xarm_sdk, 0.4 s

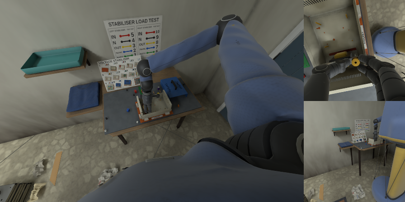R 564 -130 900, -1 0 -100, -96 29 0, 20, tips 0 -22 176, 15 21 178, -15 20 178. Base. Head -17 53. Camera 128 -28 1580, 58 -18 -80, -30 -96 0
arm.set_servo_cartesian([564.4, -129.8, 899.9, 179.7, -0.2, -107.0])
arm.set_gripper_position(114)
arm.move_thumb(0.0, -22.4, 176.4)
arm.move_index(15.2, 21.0, 178.3)
arm.move_middle(-15.2, 20.2, 177.6)
base.move(0.0, 0.0, 0.0)
head.move(-17.2, 52.6)

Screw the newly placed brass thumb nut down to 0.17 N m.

arm.set_servo_cartesian([564.0, -128.8, 902.3, 179.7, 0.0, -63.7])
arm.set_gripper_position(163)
arm.move_thumb(0.0, -26.4, 176.3)
arm.move_index(15.2, 25.1, 178.3)
arm.move_middle(-15.2, 26.0, 177.9)
